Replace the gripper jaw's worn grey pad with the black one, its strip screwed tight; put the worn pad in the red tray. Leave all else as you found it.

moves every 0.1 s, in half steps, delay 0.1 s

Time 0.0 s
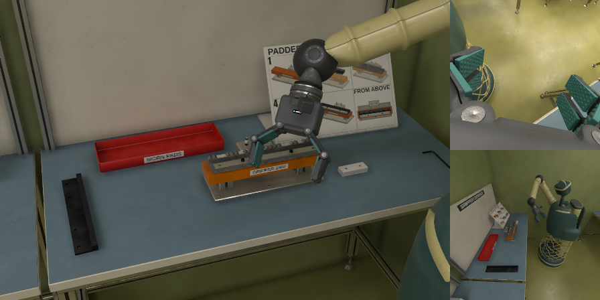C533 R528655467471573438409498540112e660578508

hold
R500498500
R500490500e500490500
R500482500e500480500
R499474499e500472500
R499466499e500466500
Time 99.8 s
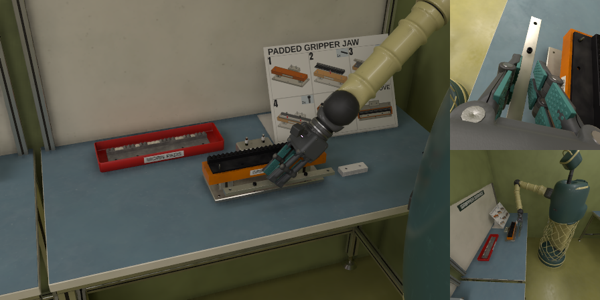C533 R532704538432571479471500596022e657594591

R483442553e485408478
R474470582e451400477
R470492591e434414478
R475502583e438440483
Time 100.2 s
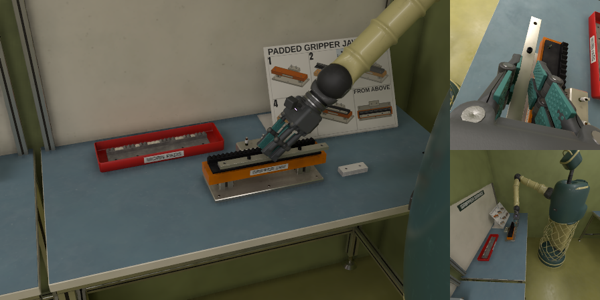C533 R528694551432570479470500596022e655575586

R486512557
R494520527
R498520508500500500500
hold
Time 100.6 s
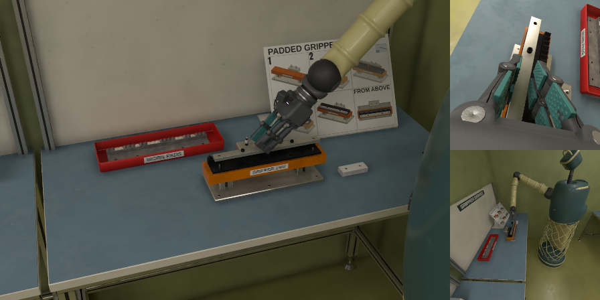C533 R525697562432571479470500596022e645568585

hold
hold
hold
hold
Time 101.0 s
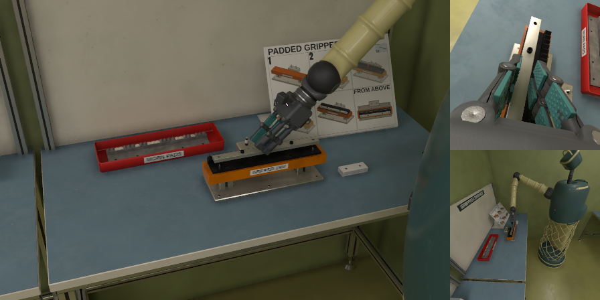C533 R525698562432571479470500596022e645569585

hold
hold
R501498498
R501500498
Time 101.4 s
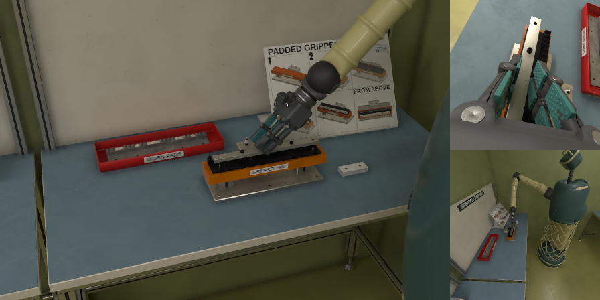C533 R525698562432571479470500595022e645569585

R501508498
R503516499
R503520499
R501520498
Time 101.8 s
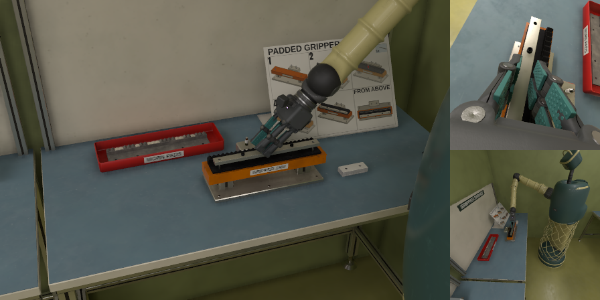C533 R525700562432571479470500595022e645571586

R501520498
R501518498
hold
hold
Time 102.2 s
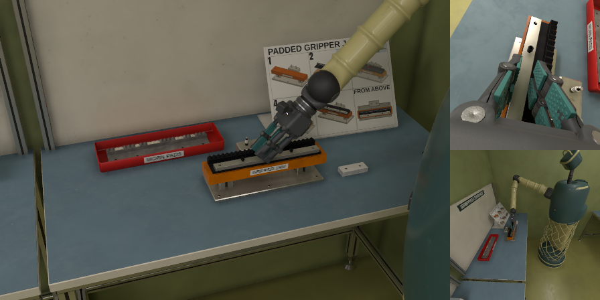C533 R525704562432571479470500596022e646577588

hold
R500500500500500500510
R498500499500500500507
hold
hold
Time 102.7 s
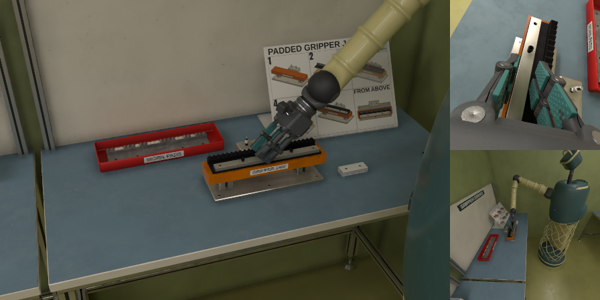C533 R525704562432571479470500596031e646577588

hold
R501492498
R501480498
R498466499501502498500
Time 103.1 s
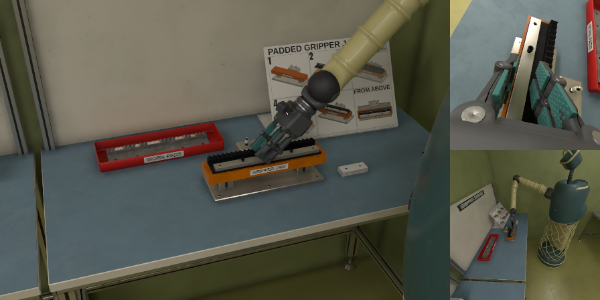C533 R525704562432571479470500596029e646577588

R497460498502506497500
R493466496501516494500
R491476495502526489497
R491486495502532485500
